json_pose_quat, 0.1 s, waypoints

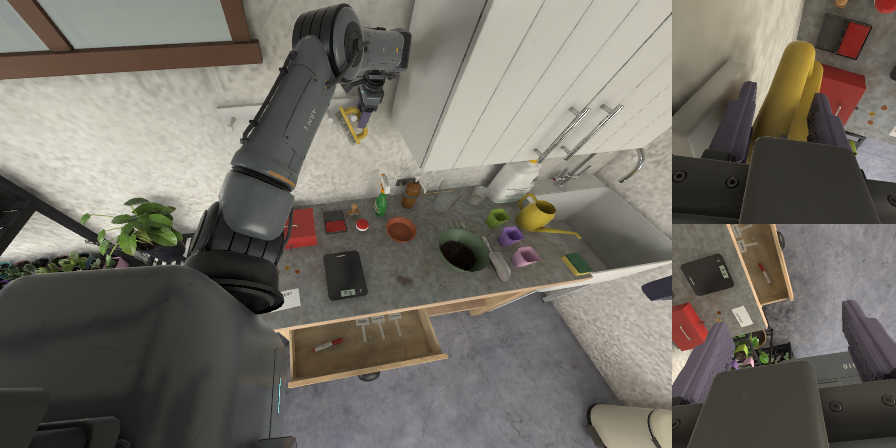R 389 50 987, 0 0 -100, 0 -100 0, 94. L 315 839 675, -16 20 -97, 6 -97 -22, 46. Base. Camera 165 72 1125, 4 57 -82, 100 -8 0
{"right": {"position": [0.389, 0.050, 0.987], "rotation": [0.000, -1.000, 0.000, 0.000], "gripper": 0.094}, "left": {"position": [0.315, 0.839, 0.675], "rotation": [0.106, -0.991, -0.039, 0.074], "gripper": 0.046}, "base": [0.000, 0.000, 0.000]}

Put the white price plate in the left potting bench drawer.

{"right": {"position": [0.389, 0.050, 0.986]}, "left": {"position": [0.321, 0.832, 0.708], "rotation": [0.109, -0.991, -0.039, 0.074]}}
